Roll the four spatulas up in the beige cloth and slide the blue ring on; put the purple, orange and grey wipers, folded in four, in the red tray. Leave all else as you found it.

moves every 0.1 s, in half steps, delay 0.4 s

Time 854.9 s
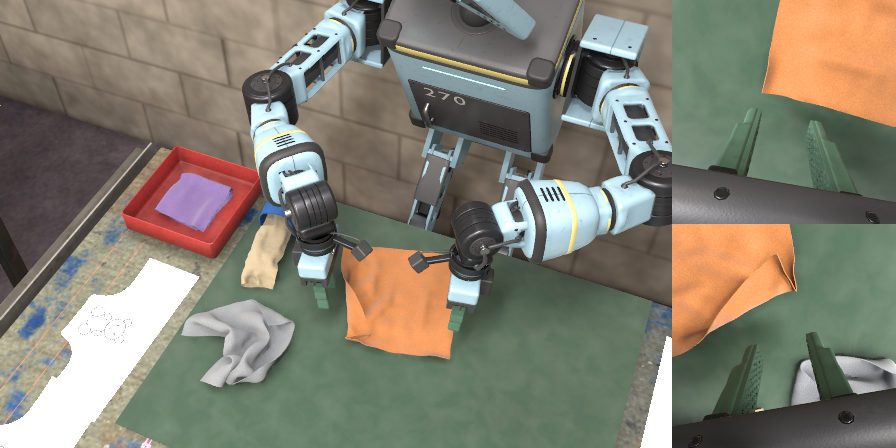C549 R490806472507599489481491402040e464760552 L545806459490599493519509598040e626751483

R556532492506500505495e543506477 L503538544505500494506
R556534495506500505500e547506473 L500540547505500494500
R555534494507500504494e552510477 L502538548505500494506
R556534492507500504500 L500538547504500496500
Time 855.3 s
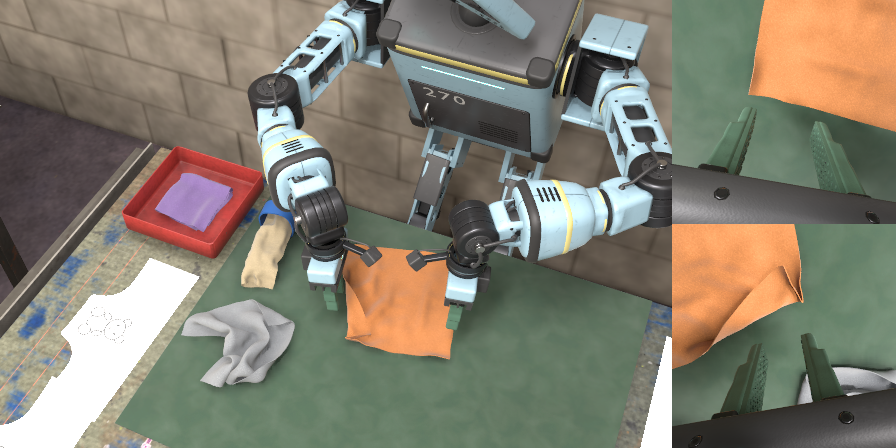C549 R495810471506599492481493402029e468761549 L545810464492600494519507598052e626753483

R554532493504500504500 L500536544504500496500
R532526497503500503500 L502528527
R508518500 L500516508
R499516499 L500512500e497500500
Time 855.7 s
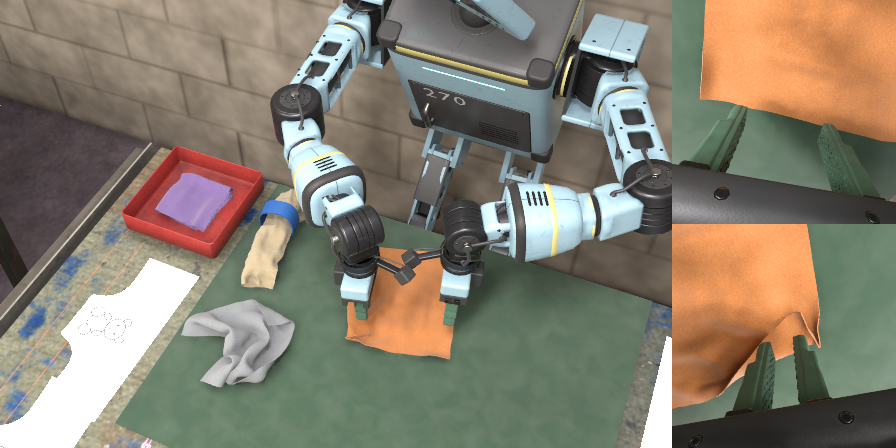C549 R508817470502600497481498402018e479764544 L545818474496600498519503598064e624756483

R500516500 L499512499
R500516500 L500512500
R500516500 L501514501
R500516500 L500512500
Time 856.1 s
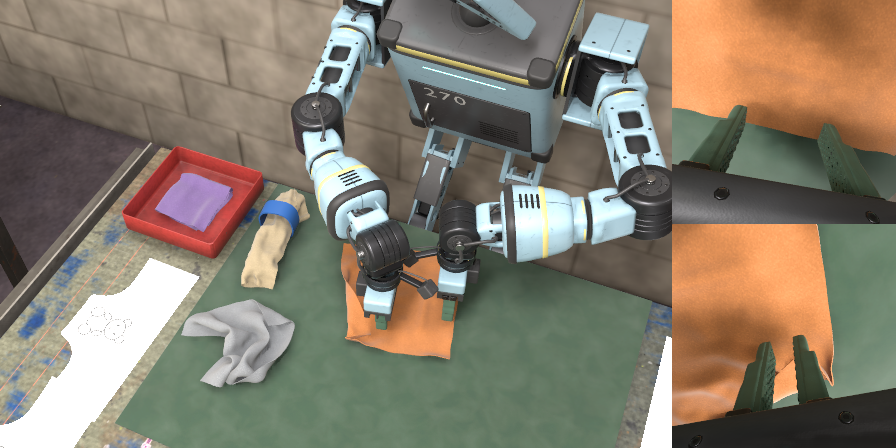C549 R515823469500600500481500402018e487766541 L546824480498600500519501598064e623759483

R500514500 L499510499
R500508500 L500506500
L500506500
hold
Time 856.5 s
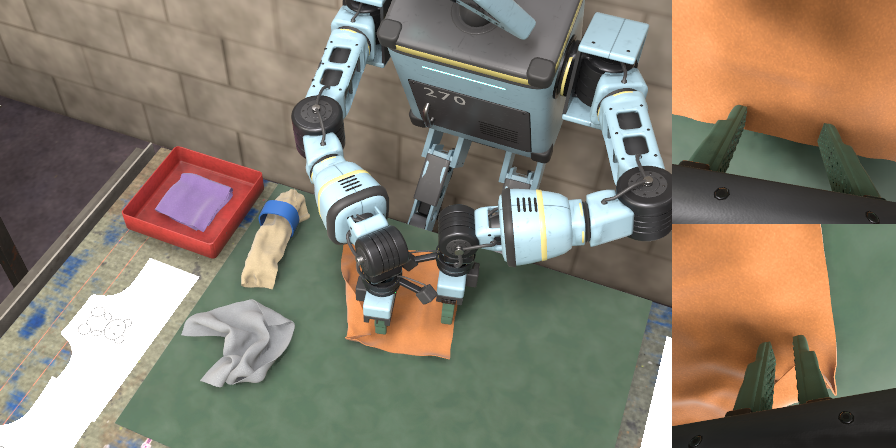C549 R515826469500600500481500402018e487768541 L546827480498600500519500598064e623760483

hold
R487500499
R473500499
R469500501
R469502501499500501500
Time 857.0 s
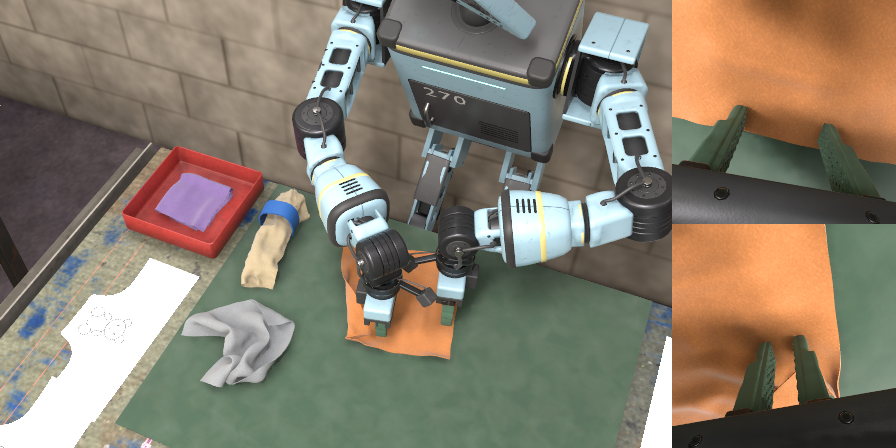C549 R515828469500600500481500402018e487769541 L545828480498600499519501598064e623760483

R469502501
R467500500
R467500500499500499500
R470500500
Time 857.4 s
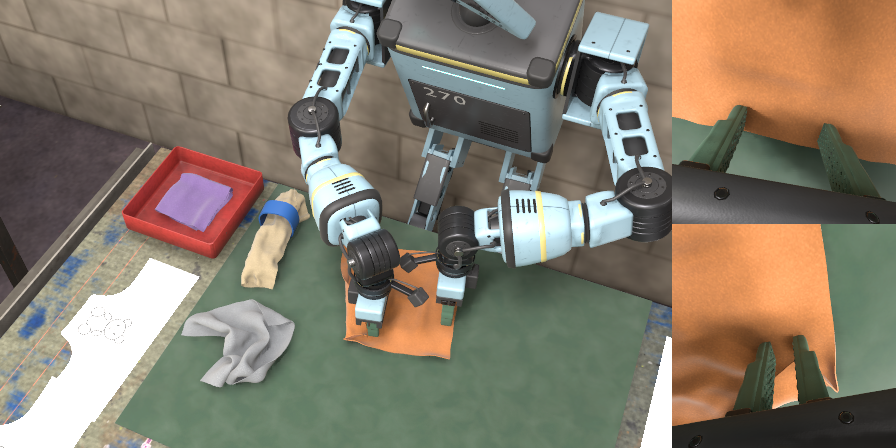C549 R511828469500600500481500402018e484769542 L545828480498600499519501598064e623760483

R469502501499500501500
R469502501499500501500
R469500501
R470500500
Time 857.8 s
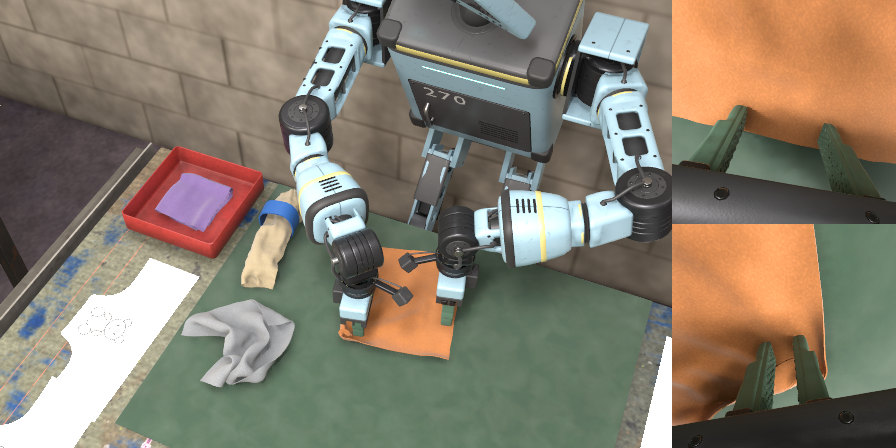C549 R505828469500600499481499402018e480770544 L545828480498600499519501598064e623760483

R470500500e486492506
R469502501497500500500
R467500500
R470500500
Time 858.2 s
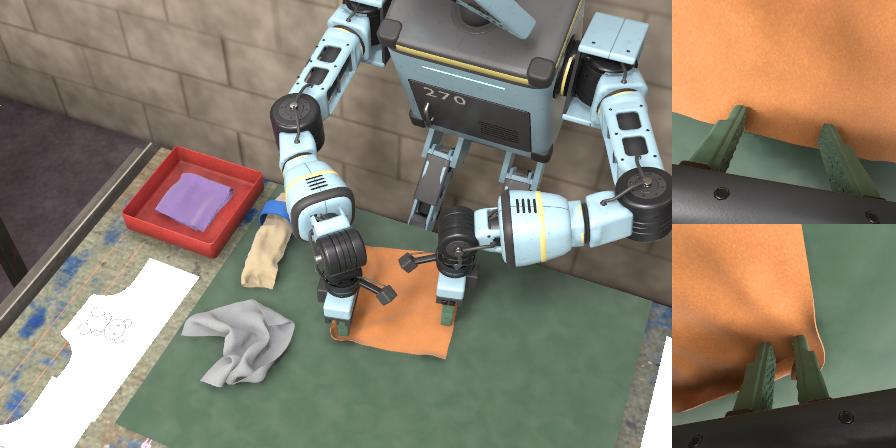C549 R497828470499600498481498402018e476770545 L545828480498600499519501598064e623760483

R473498502
R475496504499500501500
R475494504
R482492505497500500511
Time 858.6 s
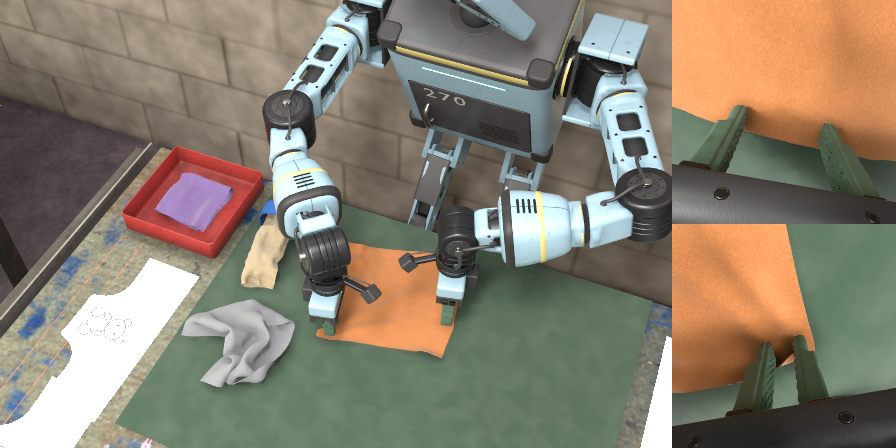C549 R490828470499600496481496402018e472769547 L545828480498600499519501598064e623761482

R498480514500500500500
R512466525503500500512
R522460529504500498500
R521462530504500498510
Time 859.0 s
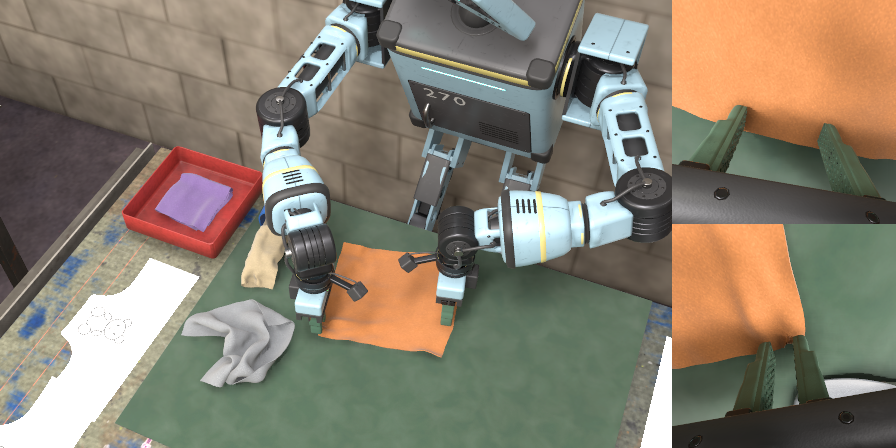C549 R484827471499600496481496402018e469769549 L545828480498600499519501598064e623761482

R521462530506500500500
R519464526506500500500e492476506
R513478515504500498500
hold
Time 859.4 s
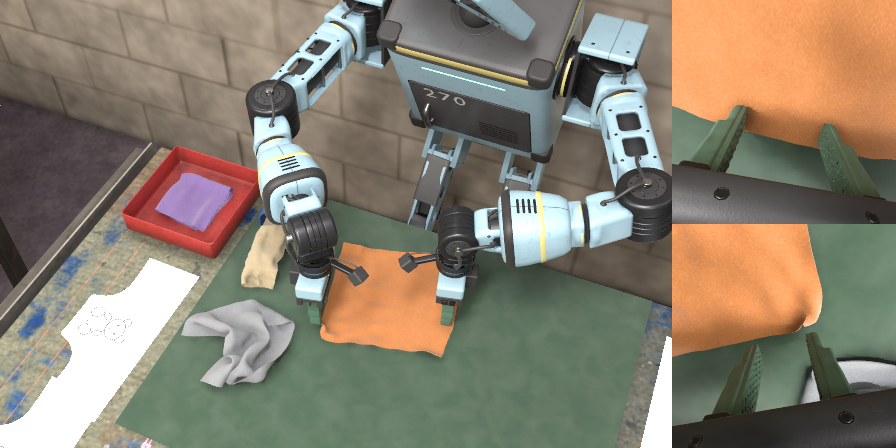C549 R486821475499600496481496402040e464766551 L545828480498600499519501598064e623761482

hold
hold
R500500500
hold
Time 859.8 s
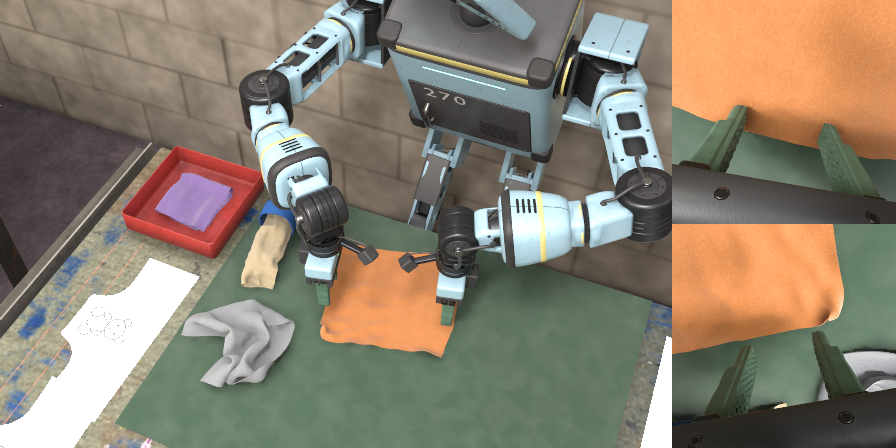C549 R490814481499600499481499402050e462762553 L545828480498600499519501598064e623761483

R503508506500500500505
R506522517
R509532525500500500506
R509534528
R508534527500500500504
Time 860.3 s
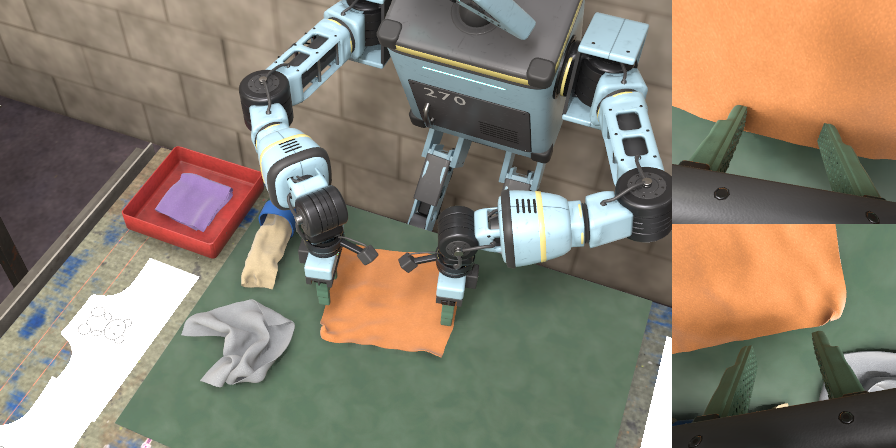C549 R490814481500600500481500402050e462762553 L545828480498600499519501598064e623761483

R509534525
R508530521
R505522510
R500514500
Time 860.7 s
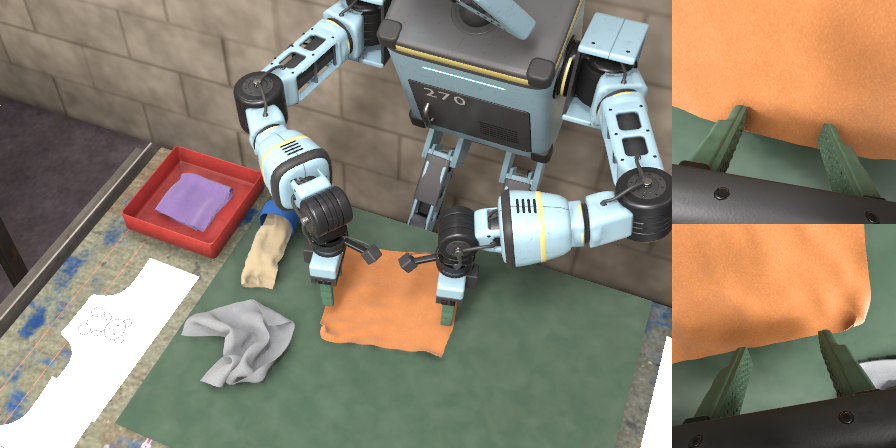C549 R492819485500600500481500402060e458765556 L545828480498600499519501598064e623761483

R499512499
R500514500
R500514500
R499510499
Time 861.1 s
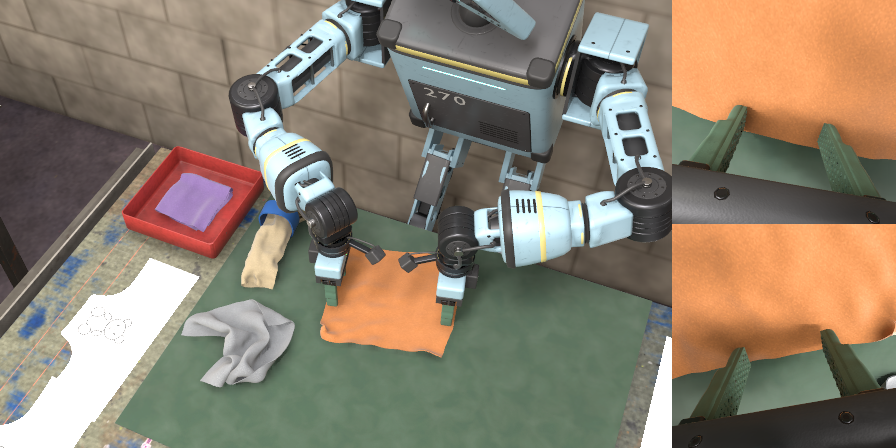C549 R494826490500600500481499402064e456769558 L545828480498600499519501598064e623761483

hold
hold
R499504499500500500496 L500506500503500500495
hold
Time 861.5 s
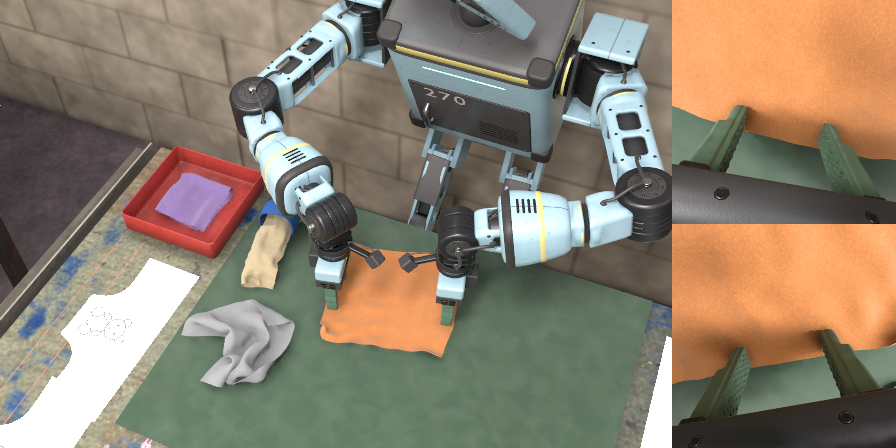C549 R493829490500600500481500402064e456770558 L545828480498600499519501598064e623761483

hold
R500504500
R500504500500500500497 L501506501501500499497
hold
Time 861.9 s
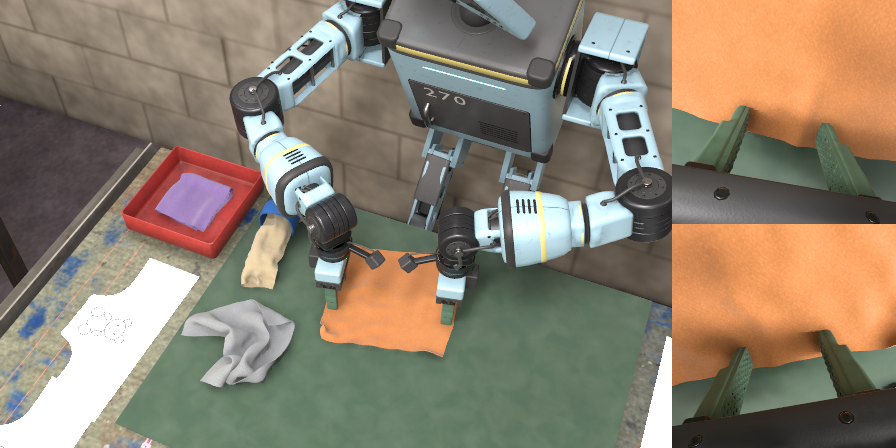C549 R493829490500600499481499402060e456770558 L545828480498600500519500598059e623761483

hold
hold
R500504500500500500496 L501506501501500499496
hold
hold
